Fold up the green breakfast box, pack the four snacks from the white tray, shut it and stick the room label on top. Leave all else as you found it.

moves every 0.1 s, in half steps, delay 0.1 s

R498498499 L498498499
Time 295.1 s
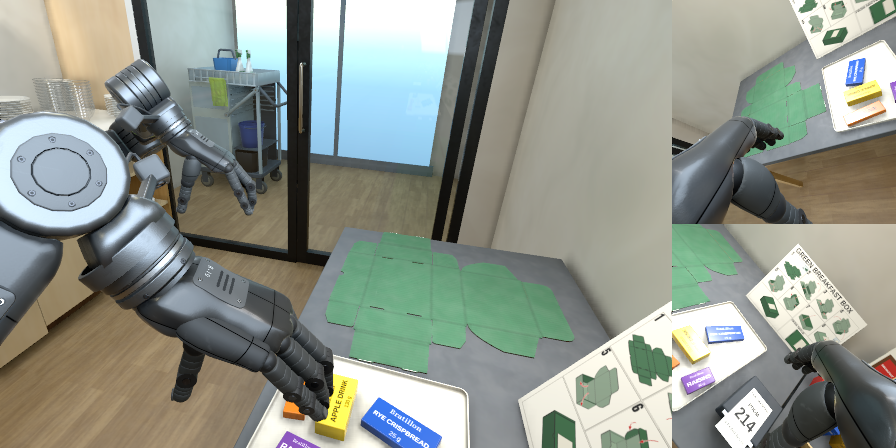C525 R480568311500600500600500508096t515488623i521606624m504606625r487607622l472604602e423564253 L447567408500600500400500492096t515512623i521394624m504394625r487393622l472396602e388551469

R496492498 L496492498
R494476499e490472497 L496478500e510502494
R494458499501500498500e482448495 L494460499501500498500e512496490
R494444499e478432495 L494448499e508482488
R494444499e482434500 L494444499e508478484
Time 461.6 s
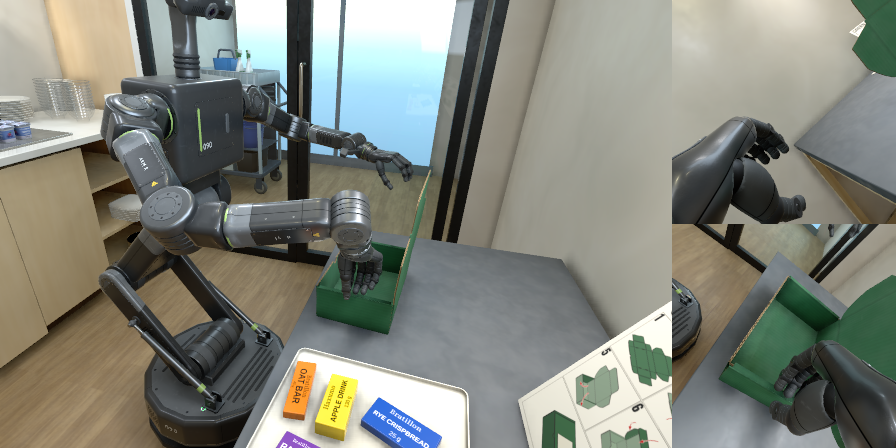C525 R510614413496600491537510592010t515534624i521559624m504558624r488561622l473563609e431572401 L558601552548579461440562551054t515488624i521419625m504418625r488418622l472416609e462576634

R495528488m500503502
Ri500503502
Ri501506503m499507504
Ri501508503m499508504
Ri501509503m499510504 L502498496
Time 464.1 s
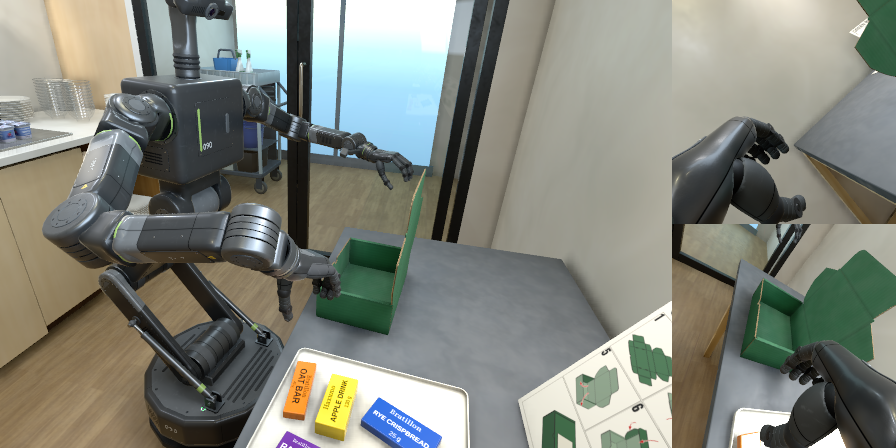C525 R488603389506600508562490578066t515506624i521587625m504587625r488588622l473589609e402571388 L558601552548579461440562551054t515488624i521419625m504418625r488418622l472416609e462576634

B500494504
B500484512
B500471523
B501460531
B501450538
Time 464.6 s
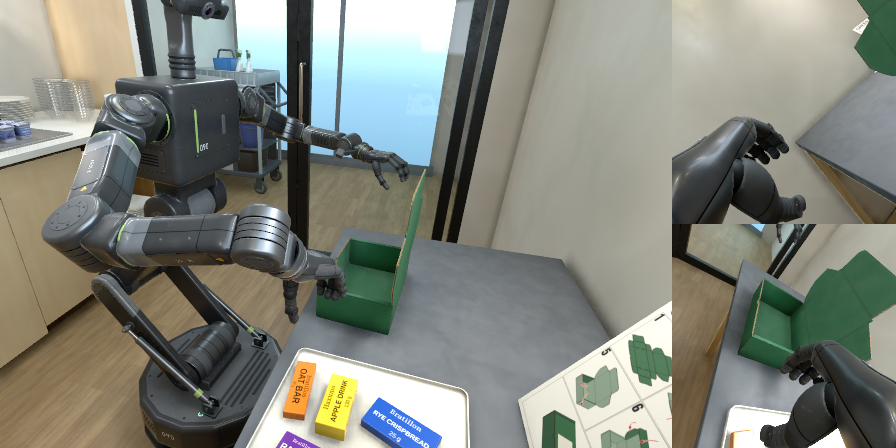C525 R492603384505600508558490581066t515506624i521587625m504587625r488588622l472590609e405571378 L552601551550579463437562547054t515488624i521419625m504418625r488418622l472416609e451577627

B502442544
B502438548
B503435550
B503436550
B502440546
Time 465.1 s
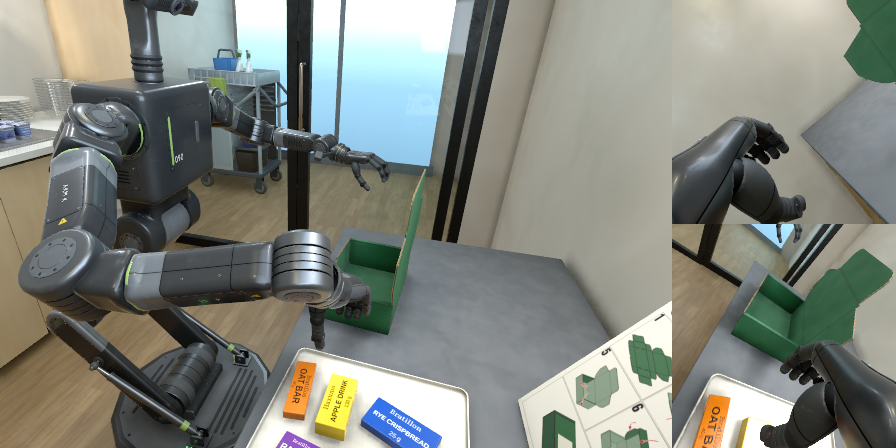C525 R503603370504600509543490590066t515506624i521587625m504587625r488588622l472590609e420571351 L534601545555579473430562536054t515488624i521419625m504418625r488418622l472416609e423576604

B501446541
B501454536
B501465528
B501477518
B500489508
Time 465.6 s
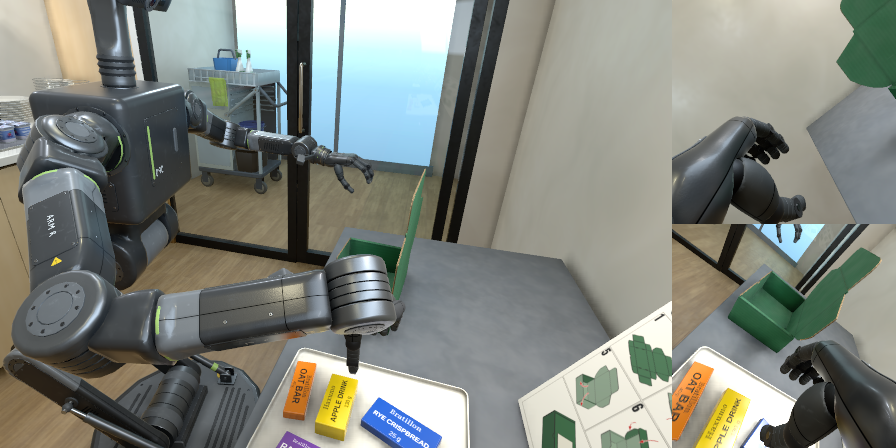C525 R513603362503599510532490594066t515506624i521587625m504587625r488588622l472590609e432571333 L523601539558579480426561528054t515488624i521419625m504418625r488418622l472416609e405576585

hold
hold
hold
hold
hold
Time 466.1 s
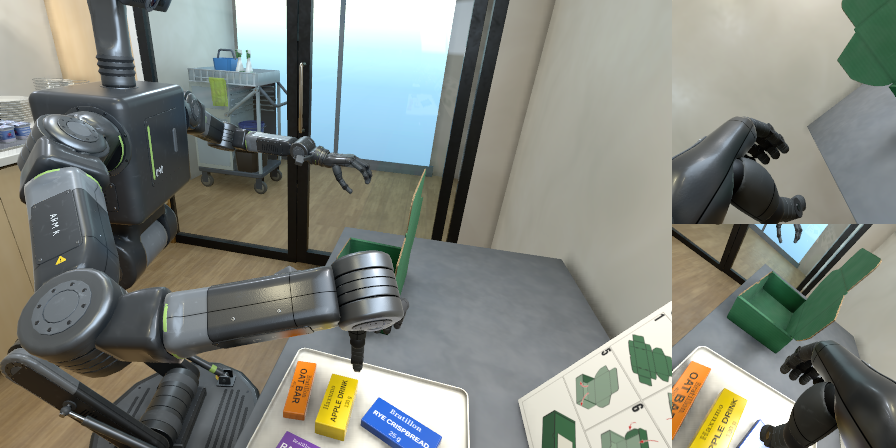C525 R513603363503600509532490594066t515506624i521587625m504587625r488588622l472590609e432571333 L523601540558579479426562527054t515488624i521419625m504418625r488418622l472416609e405576585

hold
hold
hold
R516504486497512501500t500499500i500501500m500501500r500501500
R533512472494524503500
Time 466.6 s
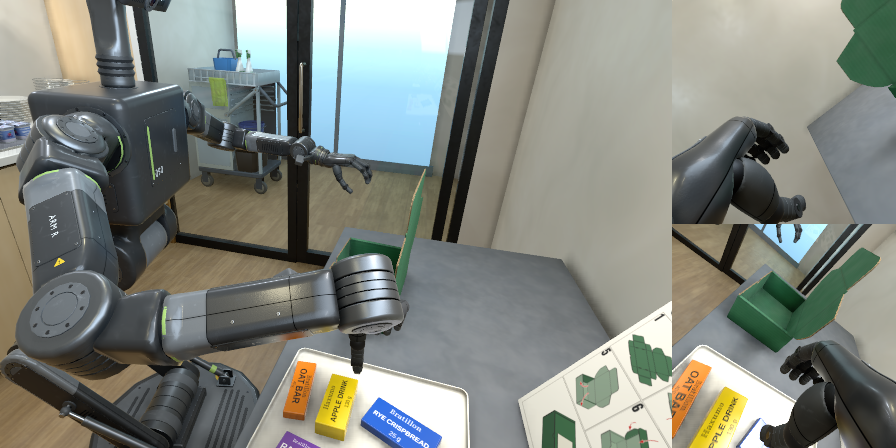C525 R514603362503600509535491593066t515506624i521588625m504587625r488588622l472590609e433571333 L523601540558579479426562527054t515488624i521419625m504418625r488418622l472416609e405576585

R542516463491530504500
R542516463492530503500
R542516463492530503500
R540520467492528503500
R527542478495520502500
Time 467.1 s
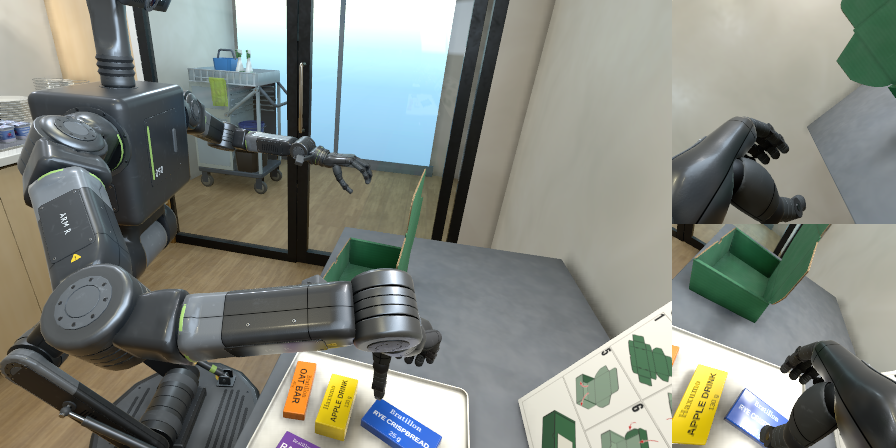C525 R525608352500600502558499581067t515506624i521588625m504588625r487588622l472590609e438570336 L523601540558579479426562527054t515488624i521419625m504418625r488418622l472416609e405576585

R512560490496510500500
R502546496
R499516497
hold
R497498501
hold
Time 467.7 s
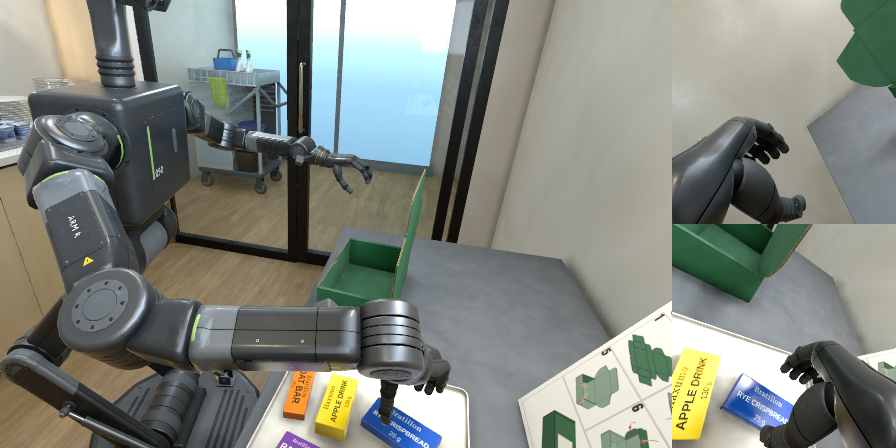C525 R527617350500600500562500579067t515506624i521588625m504588625r487588622l472590609e438573338 L523601540558579479426562527054t515488624i521419625m504418625r488418622l472416609e405576585

hold
R499540502
R499578502500498500500
R499580502
R501548498t500503500i500497500m500497500r500498500l500498500
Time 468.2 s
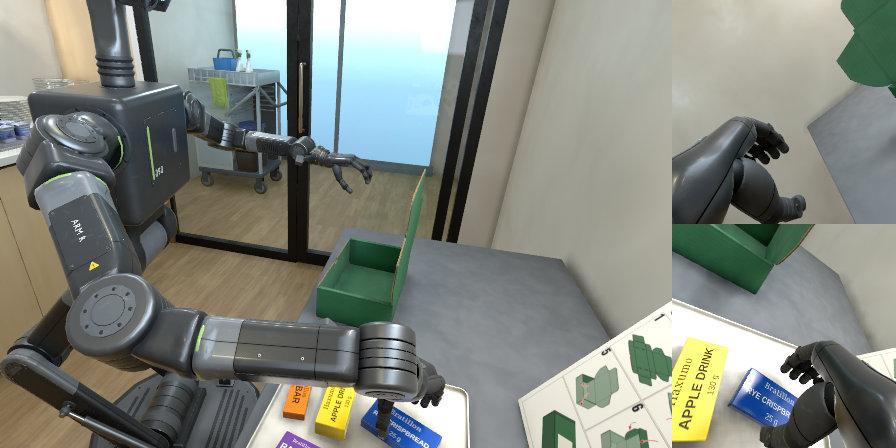C525 R527629351500600500561500579067t515506624i521588625m504588625r487589622l472590609e439577341 L523601540558579479426562527054t515488624i521419625m504418625r488418622l472416609e405576585

R498522499t500505500i500495500m500495500r500496500l500495500
Rt500505500i500495500m500495500l500495500
R497500501t500505500i500495500m500495500r500496500l500495500
R500500500t500504500i500495500m500495500r500495500l500495500
R500502500t500504500i500495500m500495500r500495500l500495500
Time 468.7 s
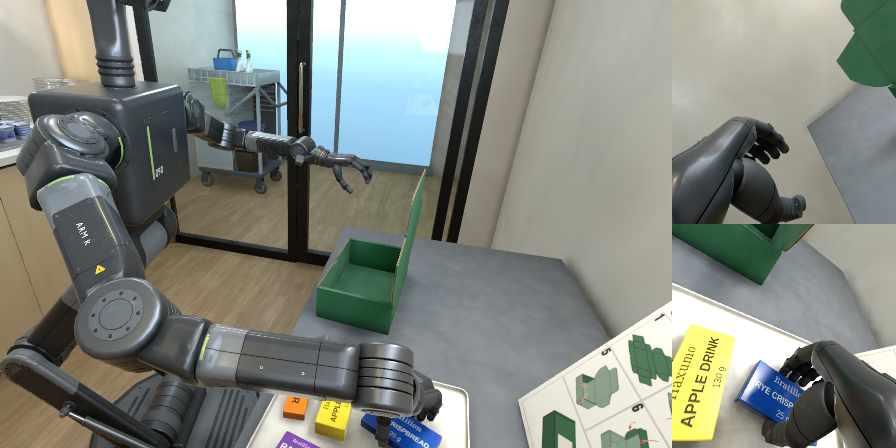C525 R527632351500600500561500579054t515512624i521581625m504581626r488583622l473582609e439578341 L523601540558579479426562527054t515488624i521419625m504418625r488418622l472416609e405576585

Rt500499500i500499500m500499500r500495500l500495500
R498502499t500508500i500497500m500499500r500495500
Rt501517498i500493499m500497499
Rt501524497i500490499m500495499r500497499
hold
R500498500t501523496i499488499m500492499r500496499l500498500
R500492500r500497500
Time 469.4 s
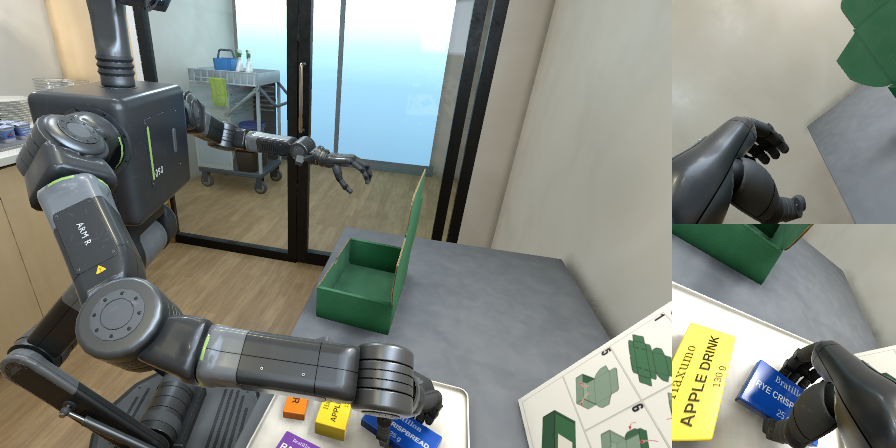C525 R527632351500600500561500579050t515514625i521579625m504580625r487579622l473577609e439578342 L523601540558579479426562527054t515488624i521419625m504418625r488418622l472416609e405576585

R500464500
R498432499i500487498
R498402499e497460476
R494394503500498500500
R474414529502492501500
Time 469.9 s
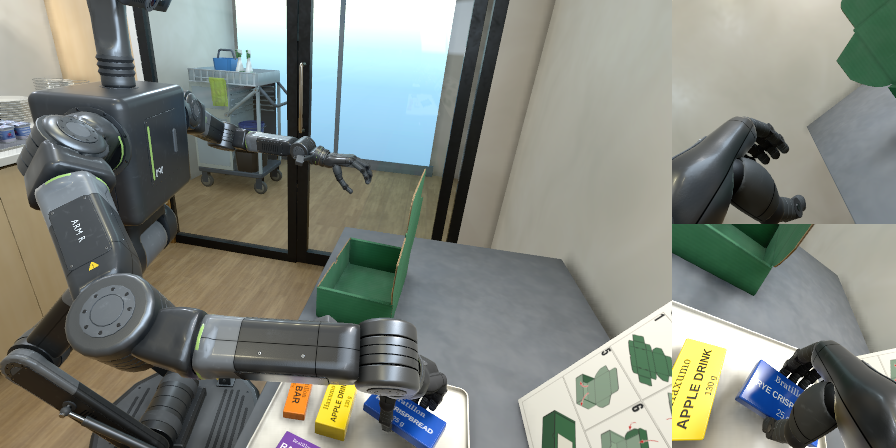C525 R527618351500600499561500579050t516514625i521579626m503579626r487579622l473575609e438571337 L523601540558579479426562527054t515488624i521419625m504418625r488418622l472416609e405576585

R449452555502488501500
R431478572500484500500
R423484579500480500500
R420488585502478501500
R424490585502480501500
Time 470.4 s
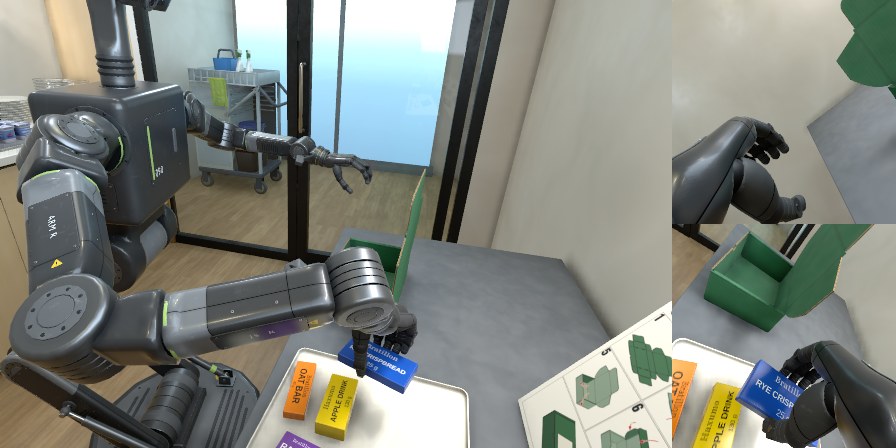C525 R512608367501600499550501587050t516514625i521579626m503579626r487579622l473575609e427572331 L523601540558579479426562527054t515488624i521419625m504418625r488418622l472416609e405576585

R440492590502482501500t499522496i500488498m501493498r501496499
R462494595502486501500
R497498602502490501500e540514527
R526500606
R539500608500496500500
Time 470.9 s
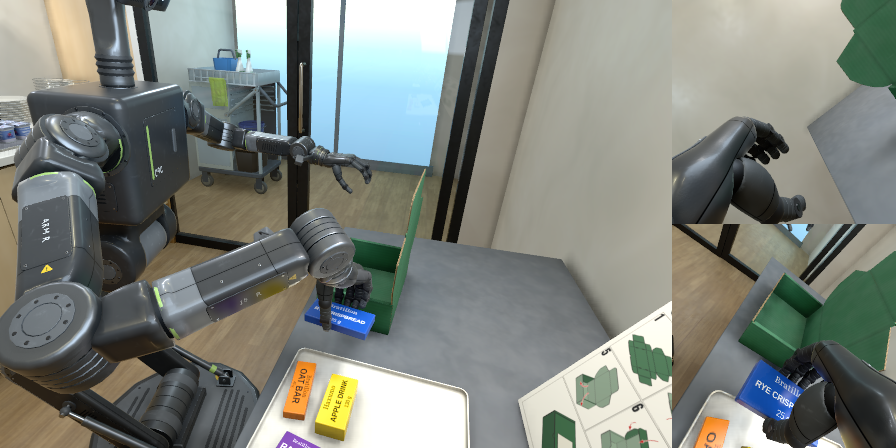C525 R502606388501600500539500592050t515514625i521579625m504579625r488579622l473575609e428574332 L523601540558579479426562527054t515488624i521419625m504418625r488418622l472416609e405576585

R539500608
R538500610500496500500
R539500608
R539500608
R539500608501498498500
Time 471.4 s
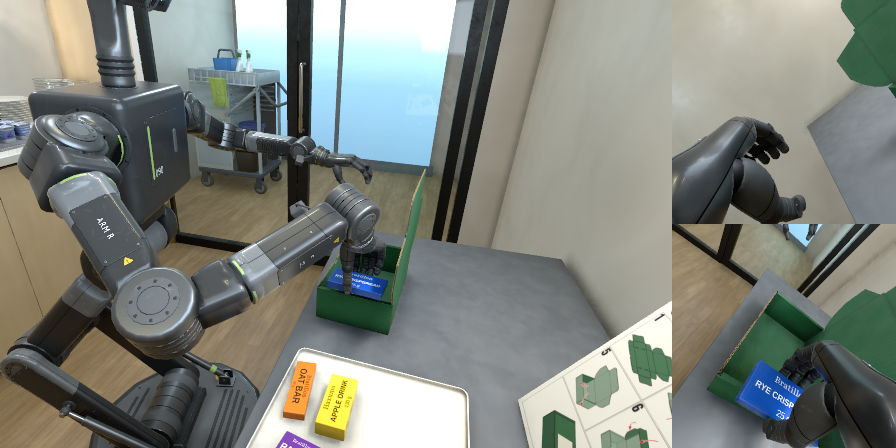C525 R514607419500600499536501593050t515514625i521579625m504579625r488579622l473575609e450579353 L523601540558579479426562527054t515488624i521419625m504418625r488418622l472416609e405576585

R539500608501496498500
R538502605
R535514602501498498500
R531528593
R518524557
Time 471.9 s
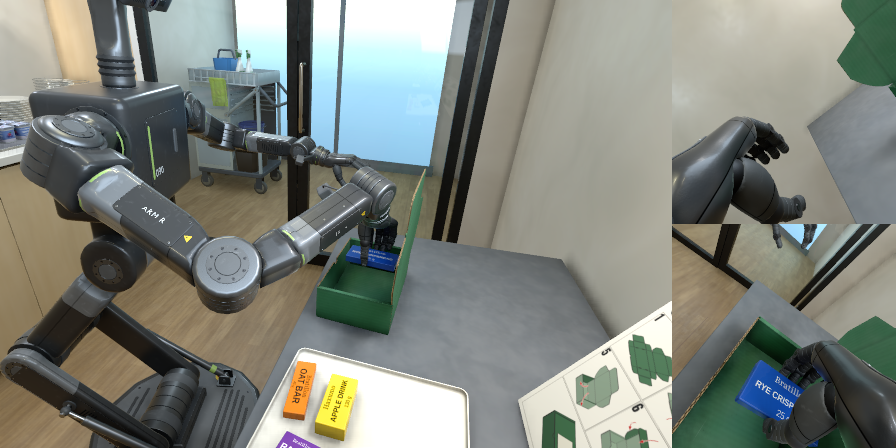C525 R524610447499600499534501594050t515514625i521579625m504579625r488579622l473575609e463578376 L523601540558579479426561527054t515488624i521419625m504418625r488418622l472416609e405576584

hold
hold
hold
R499498497
hold
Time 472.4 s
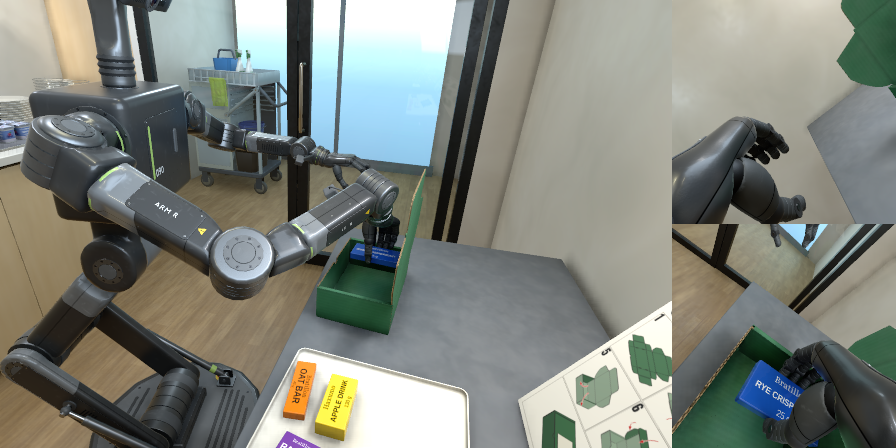C525 R526612452500600500534500594050t515514625i521579625m504579625r488579622l473575609e463579379 L523601540558579479426562527054t515488624i521419625m504418625r488418622l472416609e405577584

R498516499
R498546499
R497572496
R499578497e487526507
R498570499t500523496r500497500
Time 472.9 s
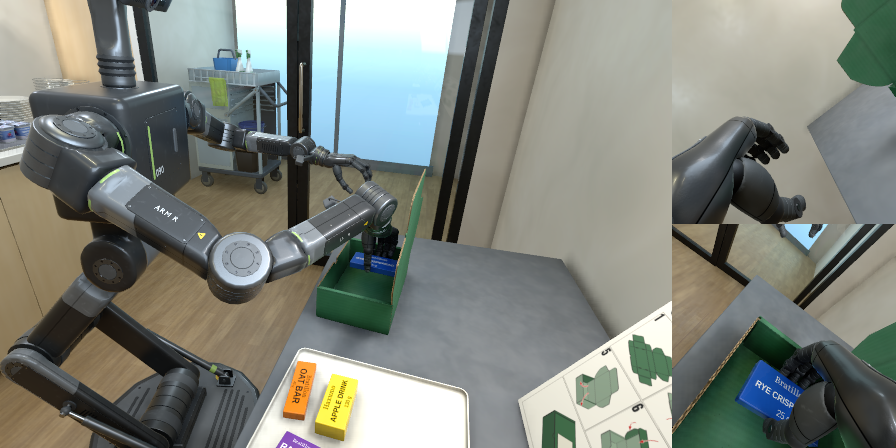C525 R526622452500600500534500594050t515514625i521579625m504579625r488579622l473575609e461584380 L523601540558579479426562527054t515488624i521419625m504418625r488418622l472416609e405576584

R498554499
R496532498
hold
Rt500512498i500494499m500496499r500498500
R499498497t501500500i500500501m500499500r501500500
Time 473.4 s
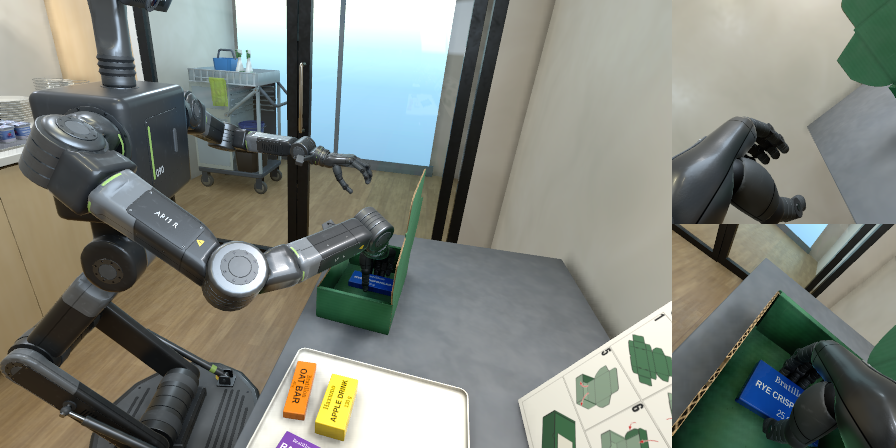C525 R526633452500600500534500594050t515514625i521579625m504579625r488579622l473575609e459586381 L523601540558579479426562527054t515488624i521419625m504418625r488418622l472416609e405576584

Rt500499500i500501500m500501500r500501500l500501500
R499496497t500499500i500501500m500502500r500502500l500502500
R499494497t500499500i500502500m500502500r500503500l500503500
Rt500498500i500503500m500503500r500503500l500504500
R498470499t500493500i500507500m500507500r500507500l500512500
R498430499t500495500i500505500m500505500l500511500
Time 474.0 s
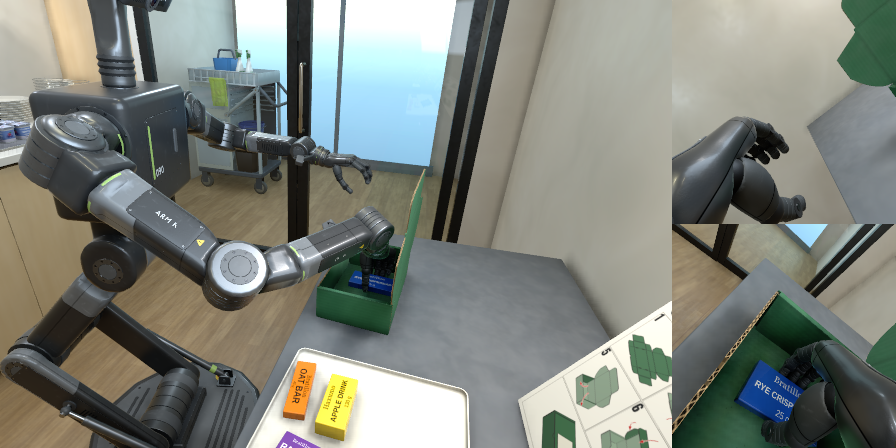C525 R526632452500600500534500594058t515510625i521583626m504583625r488583622l473580609e460586381 L523601540558579479426562527054t515488624i521419625m504418625r488418622l472416609e405576584

R497402494500502500500t500499500i500501500m500501500r500502500l500505500
R492402485500504500500
R483422459500508500500t500502500
R471454426500512500500
R463476402502516501500
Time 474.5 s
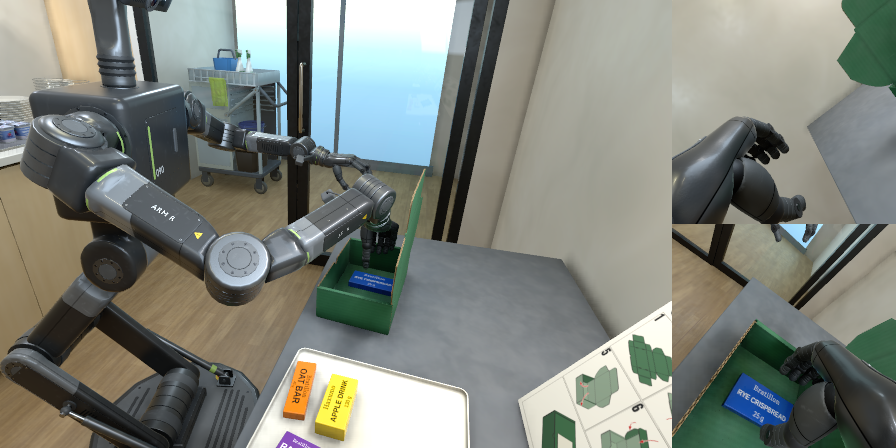C525 R524611447501600500538500593063t515508625i521586626m504586626r488587622l473588610e460580371 L523601540558579479426562527054t515488624i521419625m504418625r488418622l472416609e405576584

R460484396501518503500e452500405
R460482398499520502500
R460482398499520502500
R461484401500522500500
R461490401500526500500
